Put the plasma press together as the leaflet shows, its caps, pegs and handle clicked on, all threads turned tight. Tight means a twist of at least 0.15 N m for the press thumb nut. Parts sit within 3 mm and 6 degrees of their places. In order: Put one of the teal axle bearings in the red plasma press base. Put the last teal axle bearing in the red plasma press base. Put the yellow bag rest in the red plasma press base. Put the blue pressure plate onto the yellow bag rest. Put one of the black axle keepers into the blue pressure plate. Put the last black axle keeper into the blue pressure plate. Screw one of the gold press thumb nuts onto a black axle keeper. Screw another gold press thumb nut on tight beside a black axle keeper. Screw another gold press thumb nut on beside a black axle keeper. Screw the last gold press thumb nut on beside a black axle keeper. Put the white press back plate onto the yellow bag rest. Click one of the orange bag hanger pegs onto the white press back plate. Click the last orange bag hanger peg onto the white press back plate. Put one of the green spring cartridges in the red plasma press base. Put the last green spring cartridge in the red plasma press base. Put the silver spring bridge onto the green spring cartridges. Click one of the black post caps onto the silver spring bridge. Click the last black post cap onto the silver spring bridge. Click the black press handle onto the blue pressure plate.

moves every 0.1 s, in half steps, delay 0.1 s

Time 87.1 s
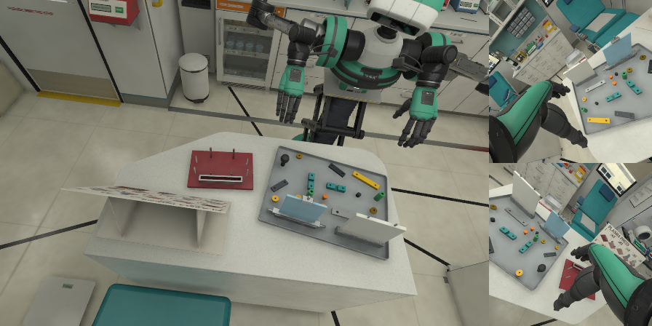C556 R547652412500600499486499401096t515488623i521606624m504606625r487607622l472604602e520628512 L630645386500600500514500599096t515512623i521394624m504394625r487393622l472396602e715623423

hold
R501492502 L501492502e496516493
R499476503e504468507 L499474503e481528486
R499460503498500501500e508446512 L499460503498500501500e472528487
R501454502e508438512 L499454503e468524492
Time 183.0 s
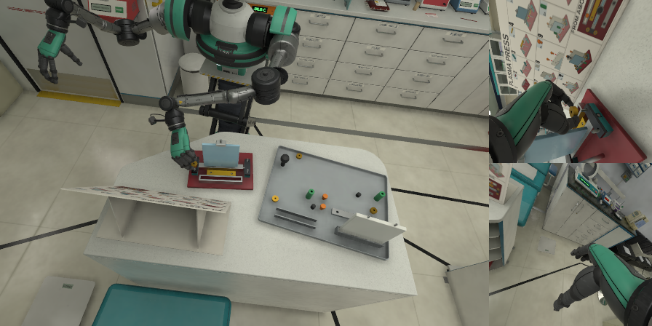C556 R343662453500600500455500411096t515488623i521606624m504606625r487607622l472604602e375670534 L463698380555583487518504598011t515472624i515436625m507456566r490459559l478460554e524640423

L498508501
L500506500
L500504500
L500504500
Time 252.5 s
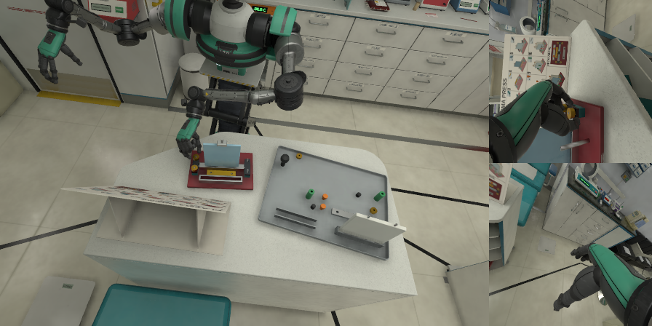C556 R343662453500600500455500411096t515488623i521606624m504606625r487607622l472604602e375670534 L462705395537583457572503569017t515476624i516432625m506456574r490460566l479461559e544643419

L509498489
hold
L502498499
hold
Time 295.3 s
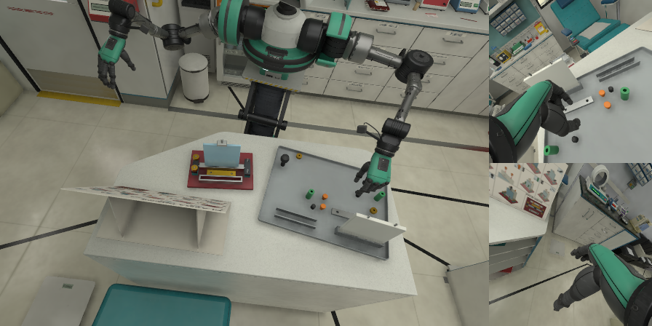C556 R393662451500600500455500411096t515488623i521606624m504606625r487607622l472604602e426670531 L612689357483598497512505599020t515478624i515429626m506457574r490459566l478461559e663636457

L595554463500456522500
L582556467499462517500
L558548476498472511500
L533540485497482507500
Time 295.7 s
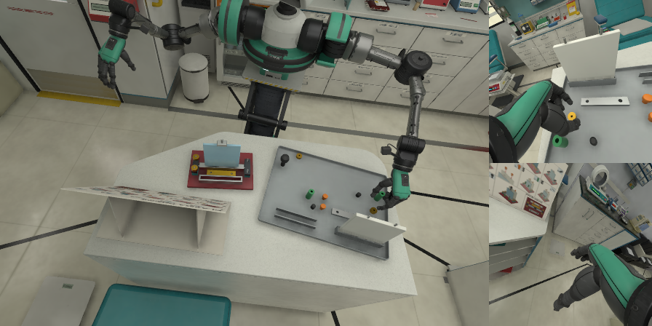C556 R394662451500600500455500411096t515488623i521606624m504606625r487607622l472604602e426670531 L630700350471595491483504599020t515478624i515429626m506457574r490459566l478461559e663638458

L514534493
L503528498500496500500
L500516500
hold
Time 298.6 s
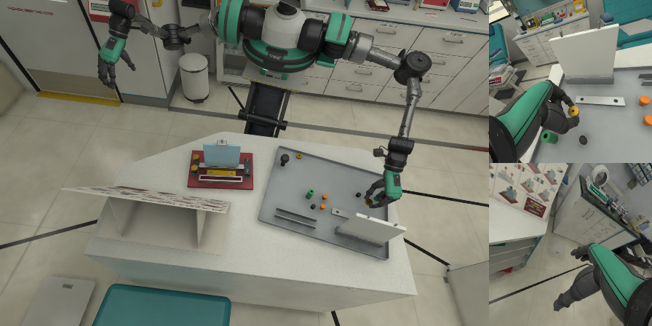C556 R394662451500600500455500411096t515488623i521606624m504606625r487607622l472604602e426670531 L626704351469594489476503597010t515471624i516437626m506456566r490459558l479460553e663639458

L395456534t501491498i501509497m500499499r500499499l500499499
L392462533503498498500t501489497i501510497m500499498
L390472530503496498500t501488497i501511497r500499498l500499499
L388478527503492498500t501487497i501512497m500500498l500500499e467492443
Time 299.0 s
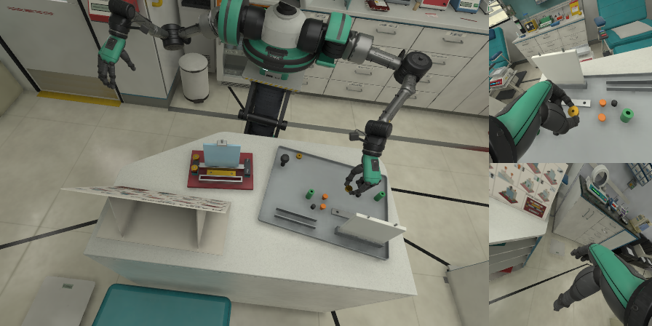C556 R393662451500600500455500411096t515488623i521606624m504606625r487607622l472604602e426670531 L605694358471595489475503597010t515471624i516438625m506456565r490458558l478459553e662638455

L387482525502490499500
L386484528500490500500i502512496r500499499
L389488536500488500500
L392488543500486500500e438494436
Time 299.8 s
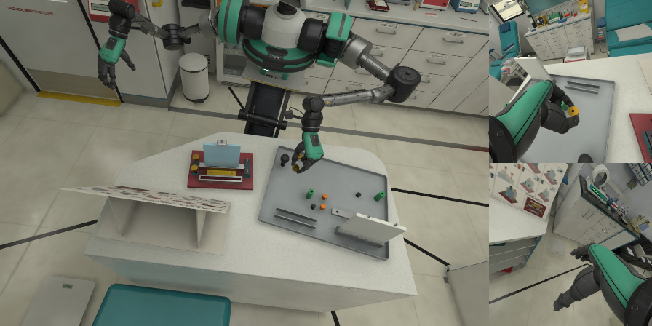C556 R394663451500600500455500411096t515488623i521606624m504606625r487607622l472604602e426670531 L556687373473595485458503591009t515471624i515438625m506455563r490457556l478459551e638636428

L395518548498480501500e386512451
L395518548498480501500e378516461
L404520547499482503500e382520475
L412516542498484504500e393518487
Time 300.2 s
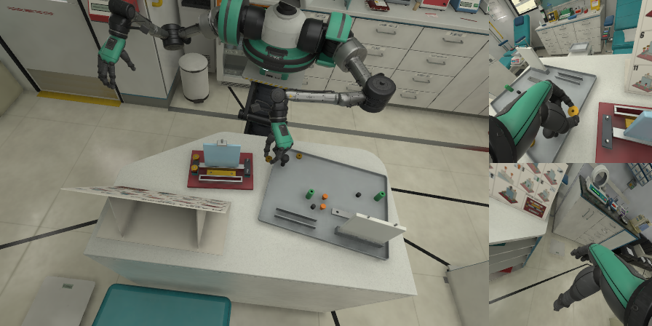C556 R393663451500600500455500411096t515488623i521606624m504606625r487607622l472604602e426670531 L530691385475594479444504583009t515471624i515438625m506455563r490457556l478459551e613639418

L436518531498488501500
L458520521500494500500
L481520511
L495520503498500501500t500492498i501508498
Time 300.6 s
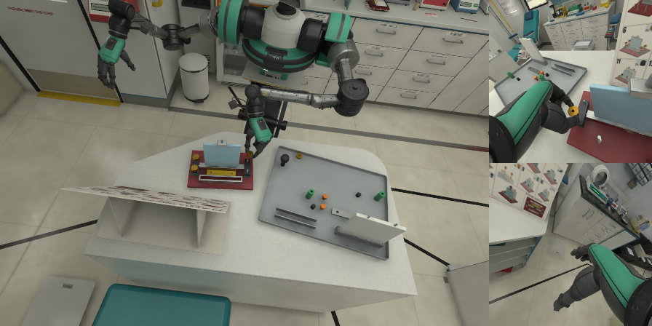C556 R393663451500600500455500411096t515488623i521606624m504606625r487607622l472604602e426670531 L515695392476594476436504577009t515471624i515438625m506455563r490457556l478459551e595643416

L502512499t501495499i501505499m500500501r500501501
L503504501t501494499m500500502r500501502l501500501
Lm500500503l501501502
L500500500t500494498r500501502
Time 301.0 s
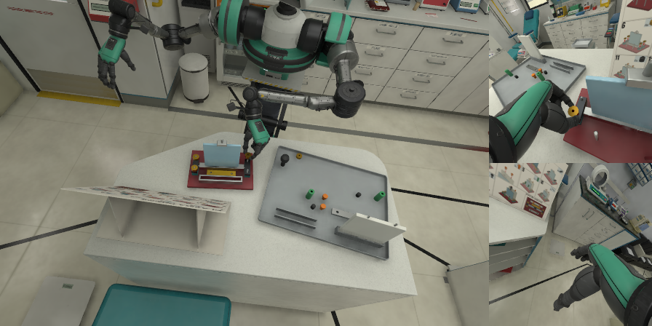C556 R393662451500600500455500411096t515488623i521606624m504606625r487607622l472604602e426670531 L515698393475594475436504577010t516471625i515437626m507455564r490458557l478459552e594645416

hold
L500502500
L502504499
L502504499500498500500
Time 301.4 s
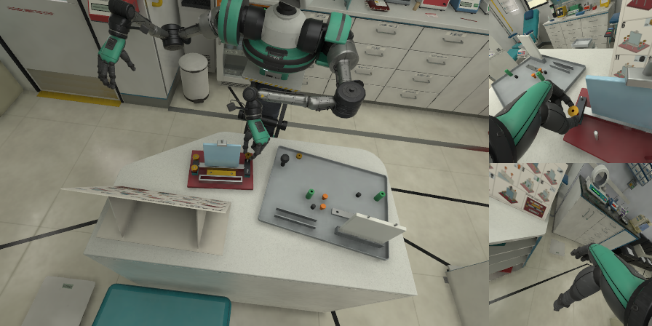C556 R393662451500600500455500411096t515488623i521606624m504606625r487607622l472604602e426670531 L515698393475594475436504577010t515471624i516437626m507455566r490459559l478460553e594645416

L502504499
L500504500
L500506500
L498506501
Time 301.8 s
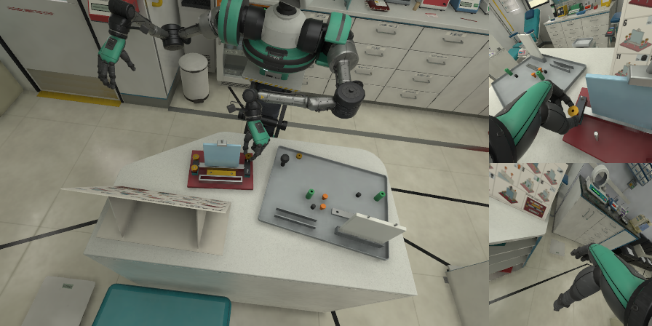C556 R393662451500600500455500411096t515488623i521606624m504606625r487607622l472604602e426670531 L515699392476594475436504576010t515471624i516437626m507455566r490459559l478460553e594645416

L497506499
L501504497
L503502498
L504502499
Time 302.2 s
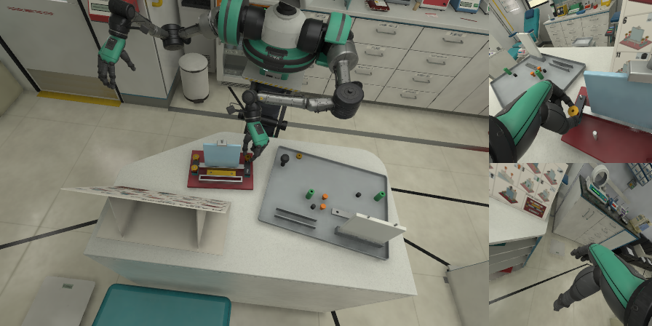C556 R393662451500600500455500411096t515488623i521606624m504606625r487607622l472604602e426670531 L515701392476594475436504576010t515471624i516437626m507455566r490459559l478460553e593646417

L504502502
L502502503
L499504503
hold
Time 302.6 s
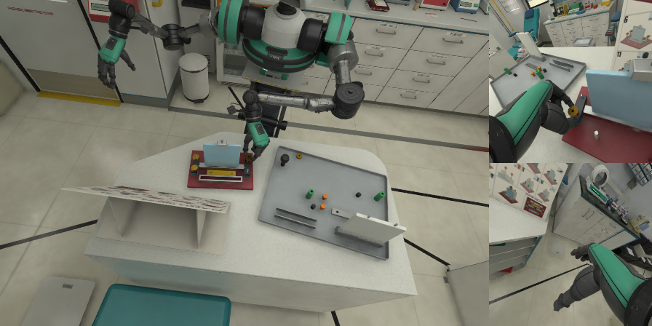C556 R393662451500600500455500411096t515488623i521606624m504606625r487607622l472604602e426670531 L515701392476594475436504576010t515471624i516437626m507455566r490459559l478460553e594646417

L499502498
hold
hold
L501500502
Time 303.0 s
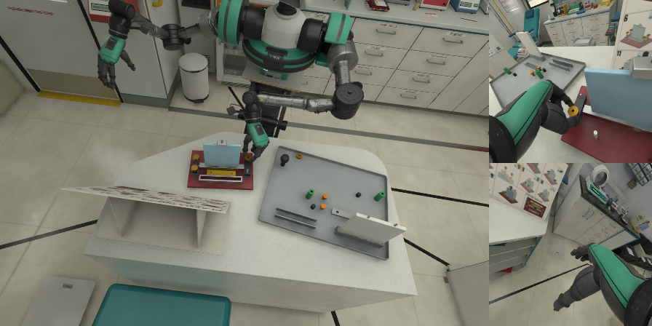C556 R393662451500600500455500411096t515488623i521606624m504606625r487607622l472604602e426670531 L515702392476594475436504576010t515471624i516437626m507455566r490459559l478460553e593647417

hold
hold
hold
L500506500t500497499i500503499
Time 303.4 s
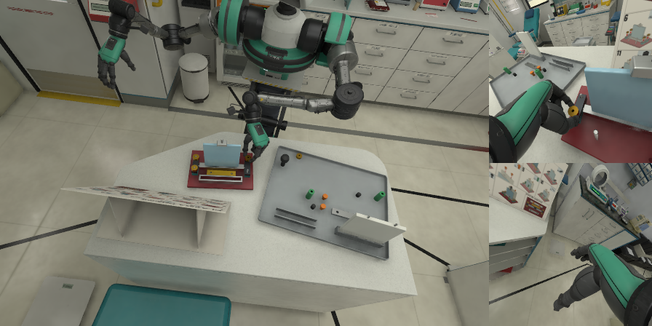C556 R393662451500600500455500411096t515488623i521606624m504606625r487607622l472604602e426670531 L515702392476594475436504576010t515471624i516437626m507455566r490459559l478460553e594647417

L501510502t500501500i500501500
L512508511i500499500
L519504521t500501500i500498500e516496499
L504500528t500502500i500498500
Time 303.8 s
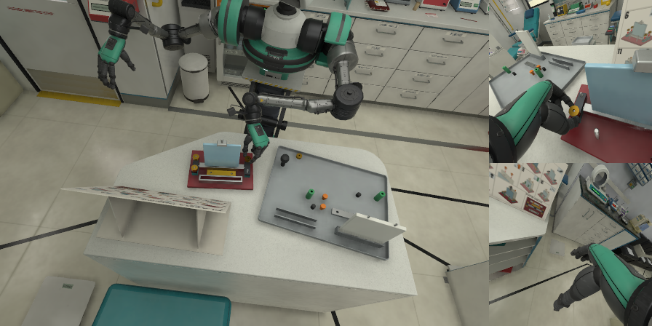C556 R393662451500600500455500411096t515488623i521606624m504606625r487607622l472604602e426670531 L515703393476594475436504576011t516472624i515436626m507455566r490459559l478460553e594648417

L486498529t500501500i500496500m500500502r500500502l500500502
L483500511i500498499m500502504r500502503l500501504
L492500488m500501505r500502503
L493500478m500501503r500500502
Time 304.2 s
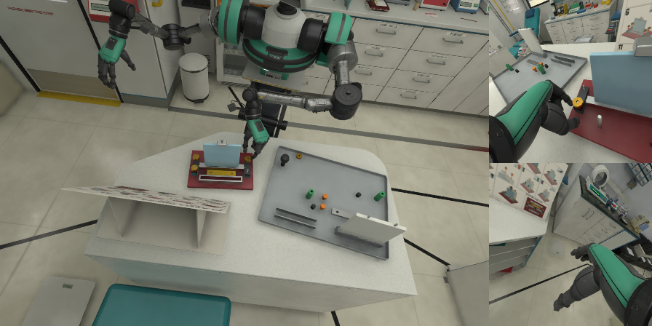C556 R394662451500600500455500411096t515488623i521606624m504606625r487607622l472604602e426670531 L515704398476594475436504576015t515474624i515431626m507456568r490459561l478460555e593648417

L489498476m500500502r500500502
L481498482r500499501
L476498489i501504500r500500501
L474500498
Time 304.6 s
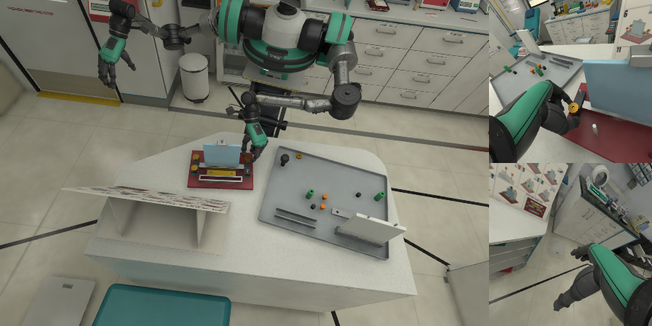C556 R394662451500600500455500411096t515488623i521606624m504606625r487607622l472604602e426670531 L514704394476594475435504576015t515474624i515430625m507457571r490460563l478461557e591648417

L480500499i501507499
L508500476e512490497
L535500455i500508499
L532498472i500502500r500500501l501500501
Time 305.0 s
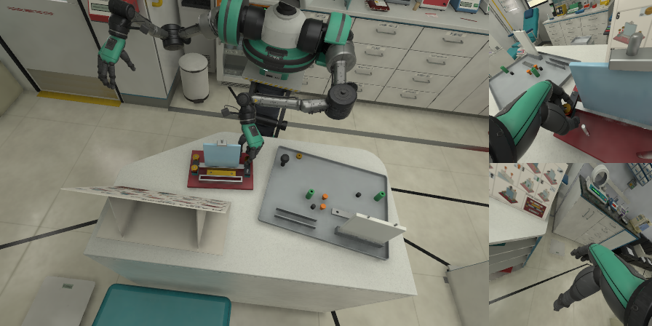C556 R393663451500600500455500411096t515488623i521606624m504606625r487607622l472604602e426670531 L510704392476594475436504576015t515474624i515431626m507457572r490460564l478461557e590647417

L512498504i499499500m500500501
L508498519500500500500t498495499i500498500
L513498523t496495499
L519498518t495495499i500499500
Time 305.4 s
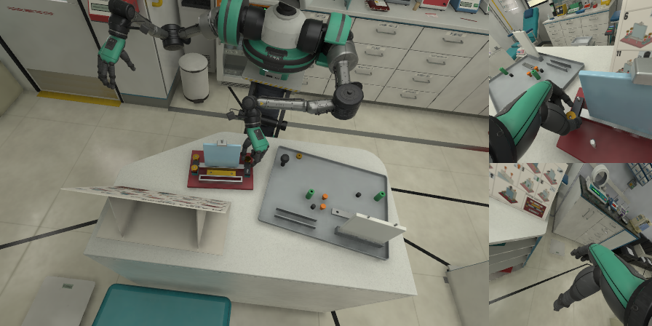C556 R393663451500600500455500411096t515488623i521606624m504606625r487607622l472604602e426670531 L515704389475594475436504577015t519476625i515435625m507457572r490460565l479461558e594647417

L525498512t494494499
L527500504t494492499
L520502501t496491499
L491500523
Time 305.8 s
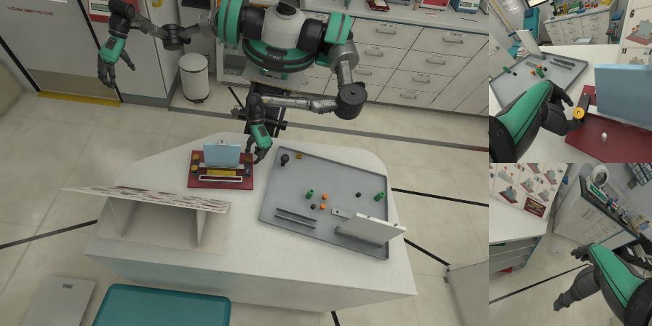C556 R393662451500600500455500411096t515488623i521606624m504606625r487607622l472604602e426670531 L518704392475594475436504577017t515477625i515434625m507457573r490460565l479461558e598647417

L465500545t501497499e458504502
L470500530t502502500m500500501r500500501l500500501
L488498496t503504500
L494500480i500502500
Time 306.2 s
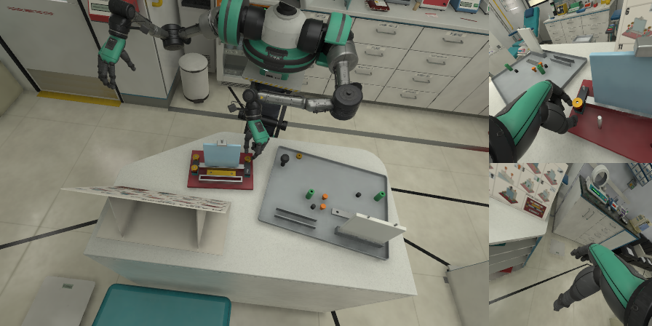C556 R393662451500600500455500411096t515488623i521606624m504606625r487607622l472604602e426670531 L515704398476594475436504576010t513470624i515431625m507457573r490460565l479461558e593648417

L489500476t501502501
L481500482
L476498489i501504500
L474498498
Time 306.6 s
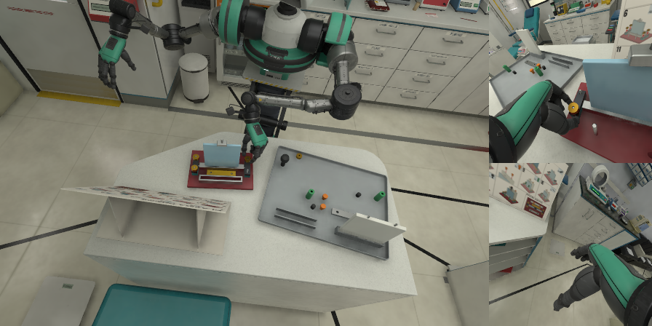C556 R394662451500600500455500411096t515488623i521606624m504606625r487607622l472604602e426670531 L514704394476594475435504576015t515473625i514430626m507457574r490460566l479461559e591648417

L480500499i501507499
L509500477i501509499
L536500457i501509498e538488496
L532498472i500503499
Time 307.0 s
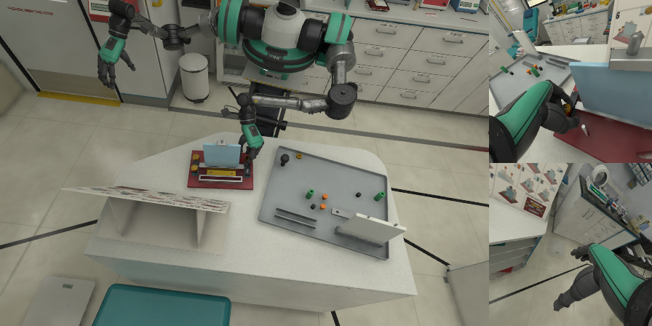C556 R393663451500600500455500411096t515488623i521606624m504606625r487607622l472604602e426670531 L511704391476594475436504577013t515473625i515433626m507457574r490460566l479461559e590648417

L512498504i500498500
L508500519t498495499i499496501
L512500521t496495498
L521500517t495495498
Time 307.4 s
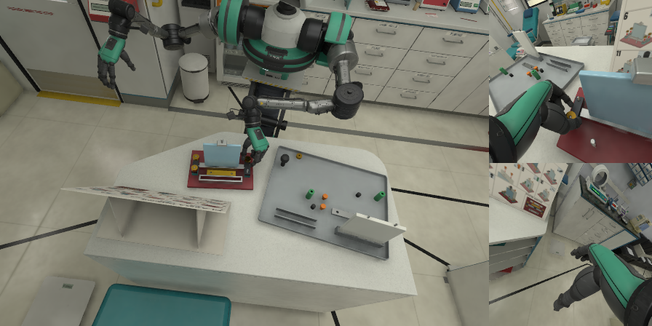C556 R393663451500600500455500411096t515488623i521606624m504606625r487607622l472604602e426670531 L515704389475594475436504577015t518476625i516436625m507457574r490460566l479461559e594647417

L528500513t495494498
L528500506t495492498
L520500501t497491499
L491500523t499492499
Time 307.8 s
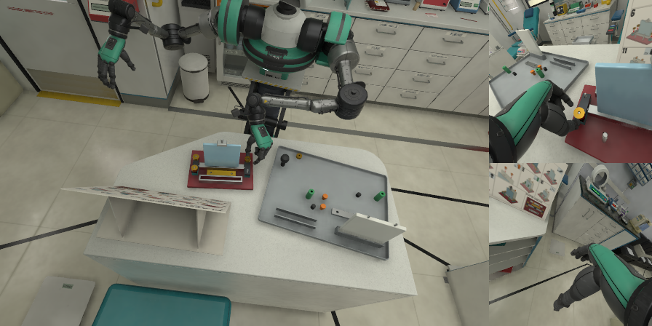C556 R393662451500600500455500411096t515488623i521606624m504606625r487607622l472604602e426670531 L518704392475594475436504577017t514477624i515434626m507457574r490460566l479461559e598647417

L463500546t501500501
L468500528t502503501e464500500
L488498496t502504501
L494498480
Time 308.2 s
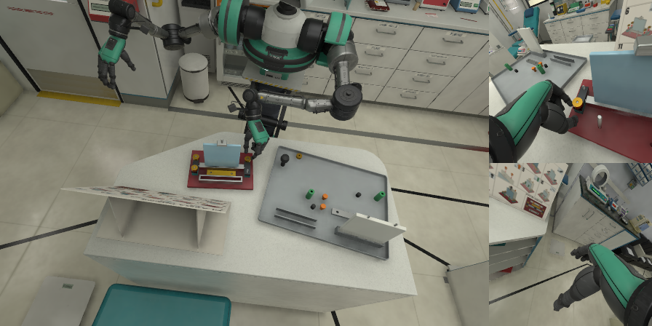C556 R393663451500600500455500411096t515488623i521606624m504606625r487607622l472604602e426670531 L515704398476594475436504576011t513471624i515432626m507457574r490460566l479461559e593648417

L489498476i501501499
L481500482i501502499
L475500488
L473500496i501505499
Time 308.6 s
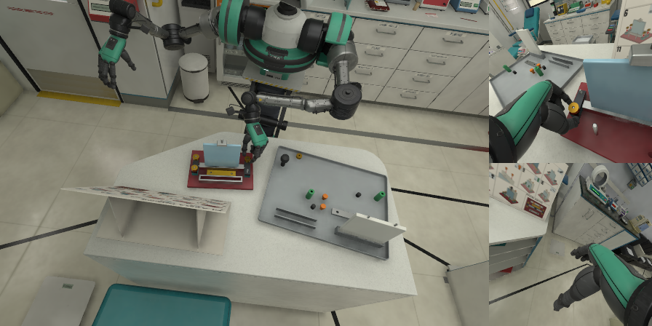C556 R394662451500600500455500411096t515488623i521606624m504606625r487607622l472604602e426670531 L514704394476594475435504576015t514473625i515430626m507457574r490460566l479461559e591647417

L480500499i501506499
L509500477i501508499
L536498457
L533498473i500502500
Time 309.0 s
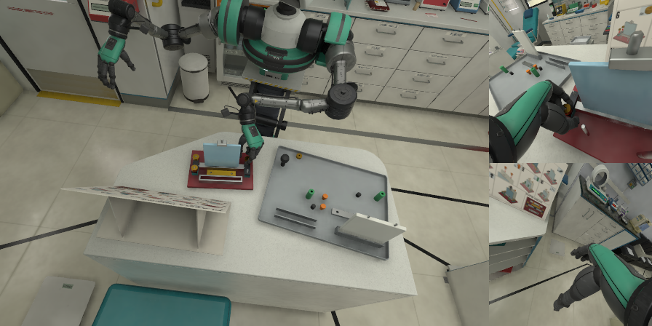C556 R393663451500600500455500411096t515488623i521606624m504606625r487607622l472604602e426670531 L511704391476594475436504577013t514473625i516433625m507457574r490460566l479461559e590648417

L513500506i499498501m499500501
L508500519t498495499e504496499
L512500521t496494499e509494499
L521500517
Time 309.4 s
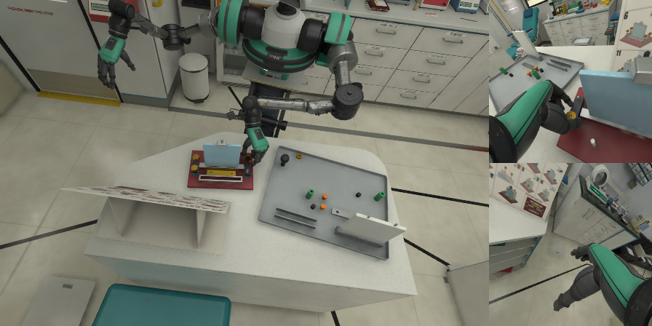C556 R393663451500600500455500411096t515488623i521606624m504606625r487607622l472604602e426670531 L515704389475594475436504577016t518477625i515434626m506457574r490460566l479461559e594647417

L528500513t495494498
L528500506t495492498
L520500501t496491498
L491502523t499492498
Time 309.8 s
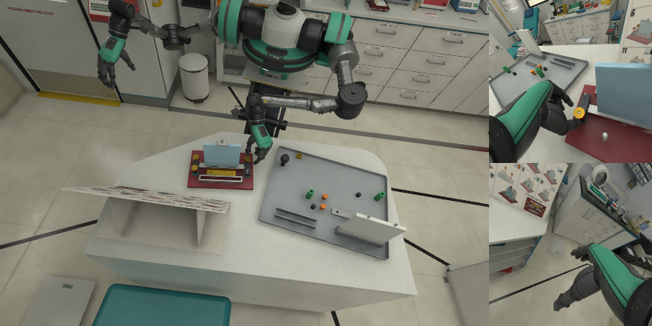C556 R393662451500600500455500411096t515488623i521606624m504606625r487607622l472604602e426670531 L519704392475594475436504577015t513476625i515433626m506457574r490460566l479461559e598647417

L465500545t501499500
L468500528t502503501
L488500496t502504501
L494500480i500501499
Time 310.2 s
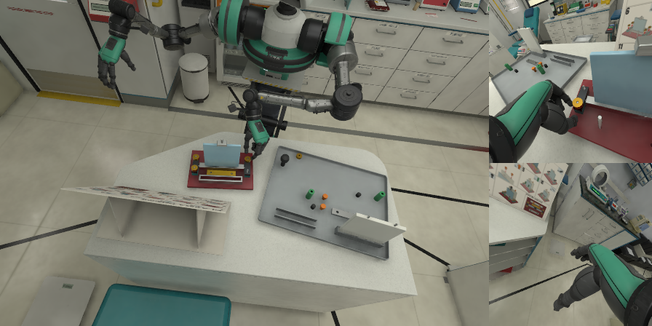C556 R394662451500600500455500411096t515488623i521606624m504606625r487607622l472604602e426670531 L516704398475594475436504577009t513469623i515433626m506457574r490460566l479461559e593648417

L489498476
L481498482i501502499e486492500
L474500491
L474498498i501505499
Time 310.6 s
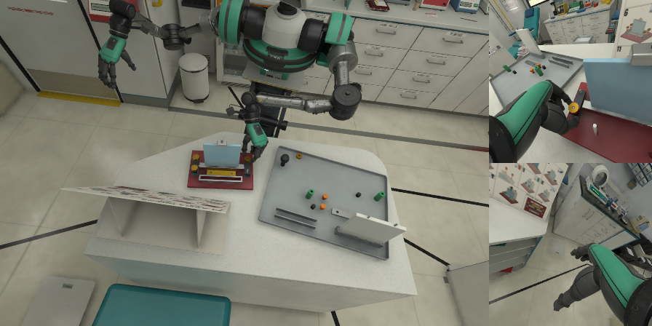C556 R394662451500600500455500411096t515488623i521606624m504606625r487607622l472604602e426670531 L514704394476594475435504576014t514472624i514431626m506457575r490460566l479461559e592648417

L480498499
L509500477i501508499
L534500458i501508499
L532498472i500503500
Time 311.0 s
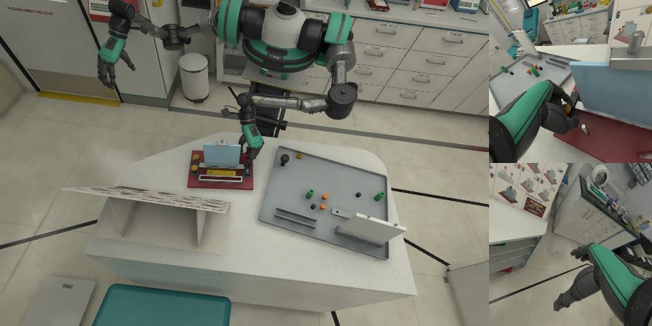C556 R393663451500600500455500411096t515488623i521606624m504606625r487607622l472604602e426670531 L510704392476594475436504577014t514473624i515430625m506457575r490460566l479461559e590648417

L514498503i499499500
L509500518i499498500
L512500521t497494499e506496498
L512500514t496494499
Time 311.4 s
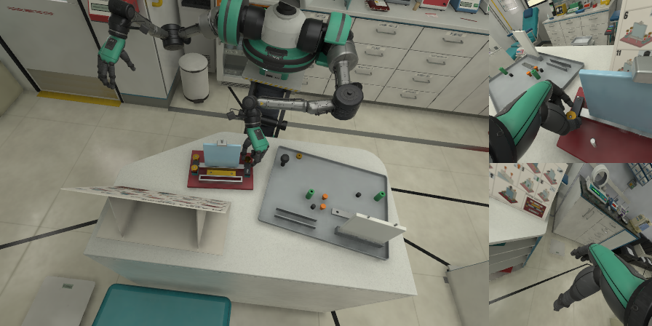C556 R393663451500600500455500411096t515488623i521606624m504606625r487607622l472604602e426670531 L515704389475594475436504577016t518477625i515435625m506457574r490460566l479461559e594648417

Lt495493499
hold
Lt496492498
Lt496491498
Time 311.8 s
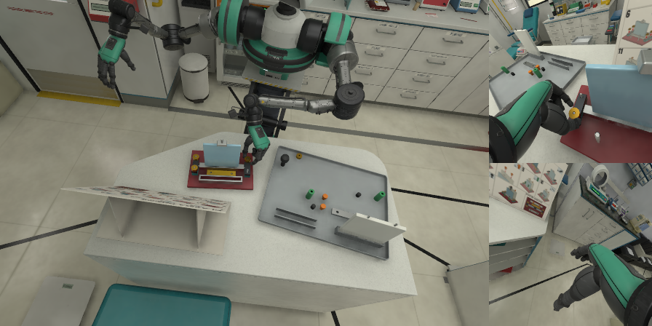C556 R393662451500600500455500411096t515488623i521606624m504606625r487607622l472604602e426670531 L516704391475594475436504577016t516477625i515434625m506457575r490460566l479461559e595647417

L510500501
L519500504t497491498
L526500502t498490498
L526500499
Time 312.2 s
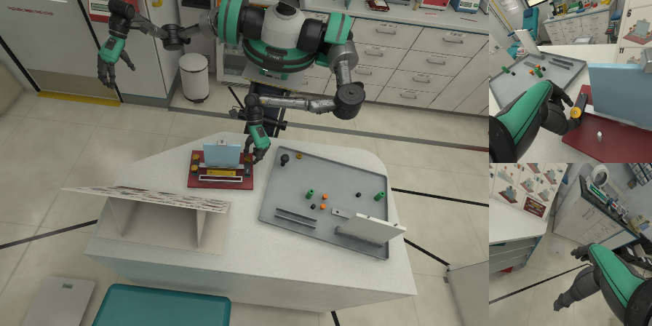C556 R393663451500600500455500411096t515488623i521606624m504606625r487607622l472604602e426670531 L517704392475594475436503577015t513476625i515434625m506457575r490460566l479461559e596647417

L504500514t501492498
L472500541t502497500
L463500539t503504501
L481500508t502506502
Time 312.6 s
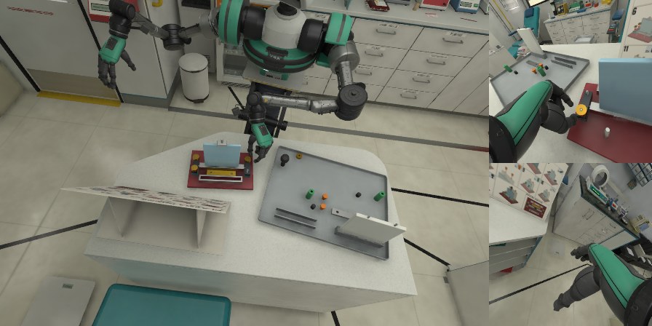C556 R394662451500600500455500411096t515488623i521606624m504606625r487607622l472604602e426670531 L519704394475594475436504577006t512467623i515434625m506457575r490460566l479461559e595648417

L494500484e494492499
L492500477t500503500i500501500
L483500478
L476500485
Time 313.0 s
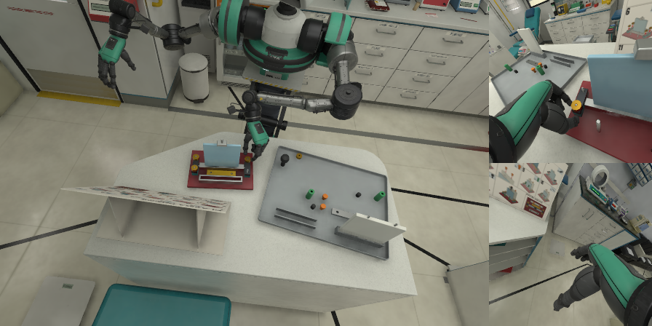C556 R394662451500600500455500411096t515488623i521606624m504606625r487607622l472604602e426670531 L515704395476594475435504576013t514472624i515432625m506457575r490460566l479461559e592648417

L474500493i501503500
L475498502i501505500
L497498488i501507499
L528500459i501509499
